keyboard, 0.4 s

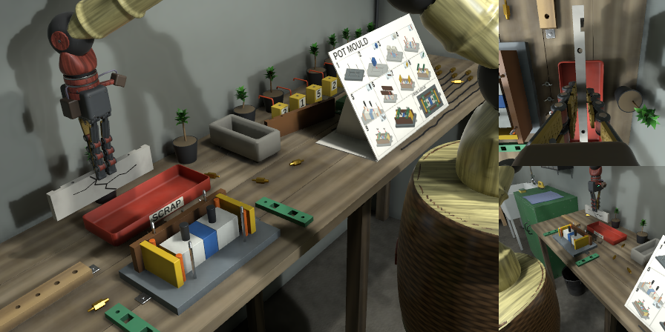R -347 533 998, 0 100 0, -76 0 65, 14. Camera 693, -3 49 87, 100 7 0

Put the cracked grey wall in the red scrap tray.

> d51 f28 w60 x14
